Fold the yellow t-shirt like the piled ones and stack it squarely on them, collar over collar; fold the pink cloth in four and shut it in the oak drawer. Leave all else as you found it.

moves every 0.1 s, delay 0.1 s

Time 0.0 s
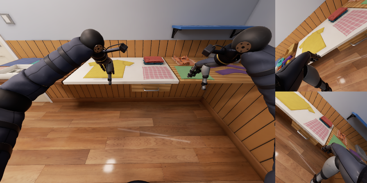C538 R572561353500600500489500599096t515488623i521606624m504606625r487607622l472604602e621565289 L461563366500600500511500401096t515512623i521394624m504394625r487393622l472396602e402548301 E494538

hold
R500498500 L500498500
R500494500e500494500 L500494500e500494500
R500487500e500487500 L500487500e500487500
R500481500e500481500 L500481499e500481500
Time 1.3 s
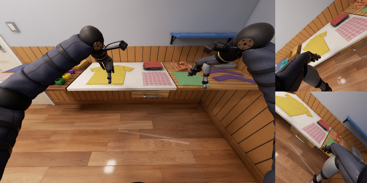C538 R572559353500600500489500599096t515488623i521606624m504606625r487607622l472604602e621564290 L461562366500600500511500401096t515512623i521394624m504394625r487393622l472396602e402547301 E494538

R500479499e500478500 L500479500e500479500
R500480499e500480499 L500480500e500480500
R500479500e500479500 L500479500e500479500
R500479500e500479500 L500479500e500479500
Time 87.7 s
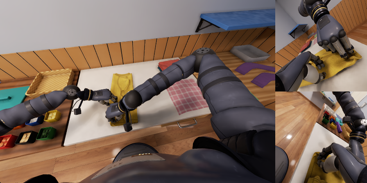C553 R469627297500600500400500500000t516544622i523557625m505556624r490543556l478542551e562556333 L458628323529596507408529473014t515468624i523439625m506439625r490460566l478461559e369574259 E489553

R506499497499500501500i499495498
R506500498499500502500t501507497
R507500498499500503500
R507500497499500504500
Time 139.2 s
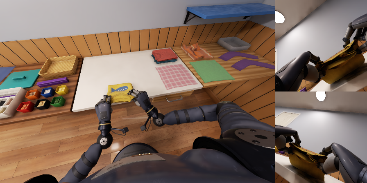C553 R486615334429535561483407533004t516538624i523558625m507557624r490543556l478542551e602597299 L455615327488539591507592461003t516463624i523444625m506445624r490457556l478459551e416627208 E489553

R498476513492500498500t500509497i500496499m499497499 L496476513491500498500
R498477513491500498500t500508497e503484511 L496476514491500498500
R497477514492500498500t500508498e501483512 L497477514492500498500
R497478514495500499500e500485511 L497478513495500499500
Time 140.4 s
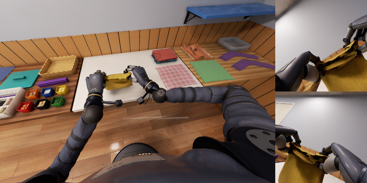C553 R482589351431549553479416550004t516537624i523558625m506556625r490543556l478542551e601582310 L451589344491556582511583445003t516463624i523444625m506445624r490457556l478459551e413627242 E489553

R498486512e498487508 L497486512
R498487512499500499500 L497488511499500500500
R498489510 L498489510
R498490509 L498490509e502497513
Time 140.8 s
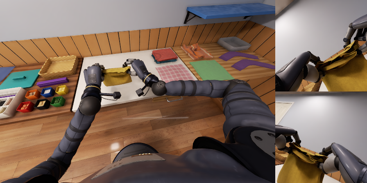C553 R481583357431550552478417551004t516537624i523558625m506556625r490543556l478542551e600577313 L450583349491557581511582444003t516463624i523444625m506445624r490457556l478459551e413625250 E489553

R499493506 L498493507
R500496503 L499497503
R500499501
hold
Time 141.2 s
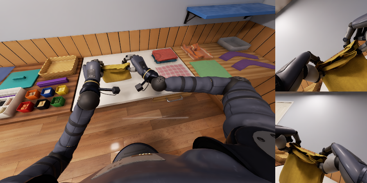C553 R481581359431550552478417551004t516537624i523558625m506556625r490543556l478542551e599576314 L449581352491557581511582444003t516463624i523444625m506445624r490457556l478459551e413625252 E489553

hold
hold
hold
hold
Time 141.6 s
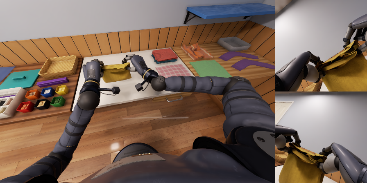C553 R480581359431550552478417551004t516537624i523558625m506556625r490543556l478542551e599576314 L449581351491557581511582444003t516463624i523444625m506445624r490457556l478459551e413625252 E489553

hold
hold
R500500501499502500500 L499499503499502500500
R500500502499504501500 L499499506500503500500
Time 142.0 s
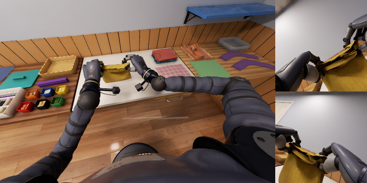C553 R481581359432550553479417552004t516537624i523558625m506556625r490543556l478542551e599576314 L449581352492558581510582443003t516463624i523444625m506445624r490457556l478459551e413624253 E489553

R500500503500504501500 L499500508500504500500
R500501503501505500500 L499501509500505499500
R500500504501506499500 L498499510501506500500
R500500503500506500500 L499499510501507500500
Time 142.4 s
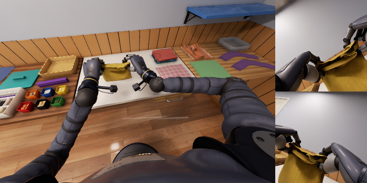C553 R481581361436550558483417553004t516537624i523558625m506556625r490543556l478542551e597578315 L449581356498557582507582443003t516463624i523444625m506445624r490457556l478459551e408622254 E489553

R499499504500507500500 L502498511501508500500e464475511
R499500504501507500500 L500499512501507500500e443455516
R498500504501507500500 L498500513501507500500e440443517
R499500503500508500500 L496502513500508499500e450441514
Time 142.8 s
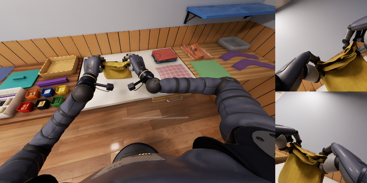C553 R481581363442549565489416553004t516537624i523558625m506556625r490543556l478542551e593579317 L450580361506556583500583444003t516463624i523444625m506445624r490457556l478459551e389606259 E489553

R499500503500509500500 L496501513500508499500e464450510
R499500503501509500500 L496500512500508500500e476461506
R498500502501509499500 L498500512500509500500e484472504
R498500502501509499500 L498500513500510500500e489479503
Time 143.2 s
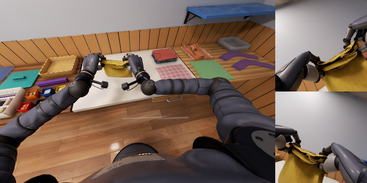C553 R480581364451549572496416554004t516538624i523558625m506556625r490543556l478542551e586582319 L448581367516555582494583445003t516463624i523444625m506446624r490457556l478459551e378589263 E489553

R497500502501509500500 L498500512500510500500e493485502
R497499501501509500500 L498500512500509500500e495489501
R497499500500509500500 L498500511500509500500e497491502
R497500500500509500500 L498500511500509500500e498492503
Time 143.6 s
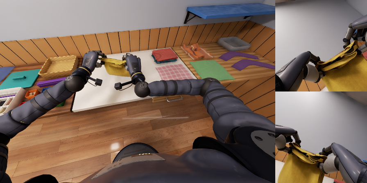C553 R479581365461548578503415553004t516538624i523558625m506556625r490543556l478542551e579585321 L448581372528555579486583446003t516463624i523444625m506446623r490457556l478459551e375584264 E489553

R496501501500510500500 L499500511500509499500e499493504
R496501500500510500500 L499500511501509499500e500494505
R496500500501509499500 L499501510501509500500
R496500500501509499500 L499501510500509500500
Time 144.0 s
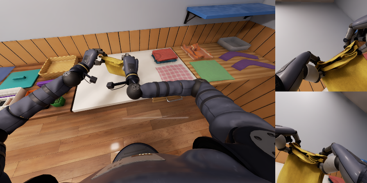C553 R478581365472548583510415552004t516538624i523558625m506556625r490543556l478542551e570588323 L448581376538555575480584449003t516463624i523444625m506446623r490457556l478459551e375581266 E489553

R496500500500509500500e479502503 L500500510500509500500
R496501499500509500500 L500500509501509500500
R496500499500508500500 L500500508501508500500
R496501499500508500500 L500501507500508500500
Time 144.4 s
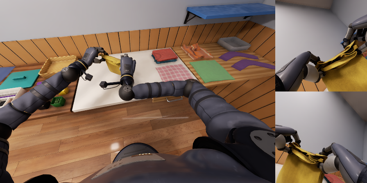C553 R477582365483548586516415550004t516538624i523558625m506556625r490543556l478542551e561590323 L448582380548554569474584453003t517463624i523444625m506446623r490457556l478459551e377581268 E489553

R496500500501508500500 L501500507500508500500
R496501499501507499500e483508497 L501500507500507500500e508506508
R496501499500507499500e484510495 L501501506500507500500e509508507
R497501499500507500500e484510495 L501502505500506500500
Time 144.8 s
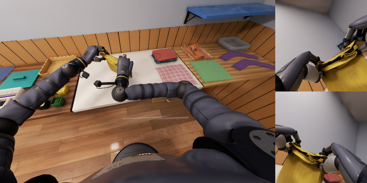C553 R476582365493547588521415548004t516538624i523558625m506556625r490543556l478542551e553593322 L449582383555554564468584456003t517463624i523444625m506446623r490457556l478459551e380583272 E489553

R497500498500506500500e486509495 L500500505500506499500
R497500498500505500500 L501500504500505499500
R498500499500504500500i499495499e489508494 L501500503501505500500e508506505
R498500499500504500500e491509493 L501500502501504500500
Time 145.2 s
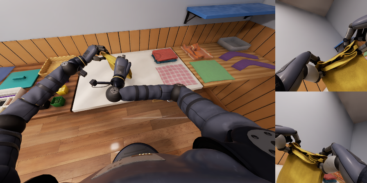C553 R475582365500547588524415546004t516538624i523558625m506556625r490543556l478542551e548596320 L450582385561553559466585459003t517463624i523444625m506446623r490457556l478459551e383585274 E489553

Re494506496 L501501502500502500500
R500500499501501500500m500496498
hold
L500499499
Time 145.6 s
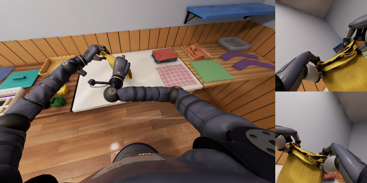C553 R474582365502547588526414545004t516537624i523557625m506556625r490543556l478542551e546597319 L450582385562553558465585460003t517463624i523444625m506446623r490457556l478459551e384585275 E489553

hold
R500499500 L500499500
R500494500e500494500 L500494500e501495500
R500486500e500485500 L500486500e501487500
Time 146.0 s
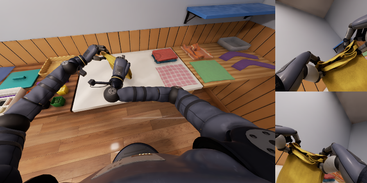C553 R474582365502547588525414545004t516537624i523557625m506556625r490543556l478542551e546597319 L450582385562553558465585460003t517463624i523444625m506446623r490457556l478459551e384585275 E489553

R500479499e500479500 L500478499e500480500
R500477499e500479500 L500477499e500478500
R500479499e500480499 L500480500e500479500
R500487500e500485499 L500487500e501486500
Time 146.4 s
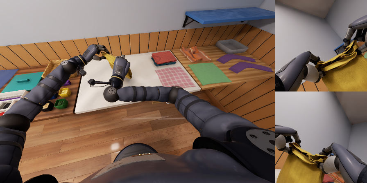C553 R474582365501547588526414545004t516537624i523557625m506556625r490543556l478542551e546597319 L450582385562553558465585460003t517463624i523444625m506446623r490457556l478459551e384586275 E489553

hold
hold
hold
hold
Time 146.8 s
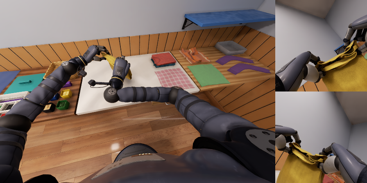C553 R474583365502547588526414545004t516537624i523557625m506556625r490543556l478542551e546598319 L450583385562553558465585460003t517463624i523444625m506446623r490457556l478459551e385586275 E489553

L500499500
hold
B501500497
B503500490
B507500478
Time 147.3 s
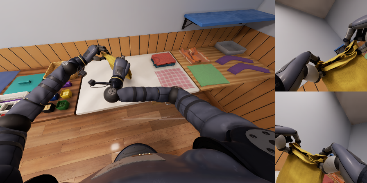C553 R474582365502547588525414545004t516537624i523557625m506556625r490543556l478542551e546598319 L450582385562553558465585460003t517463624i523444625m506446623r490457556l478459551e385586276 E489553

R502500501 L502500501 B511500465
B515499454
B518499445
R502500500 L502500501 B521499438
